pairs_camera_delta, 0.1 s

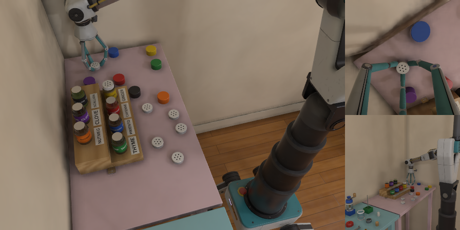R -325 -211 1164, 0 62 78, 71 55 -44, 32, tips 0 -21 198, 19 11 199, -21 13 199. Base. Camera 796, 0 -62 -79

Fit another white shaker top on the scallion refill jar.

position x=+0 y=-3 z=-5 grip=-14 thumb thumb_x=+0 thumb_y=+23 thumb_z=-7 index index_x=-30 index_y=-18 index_z=-13 middle middle_x=+30 middle_y=-19 middle_z=-13
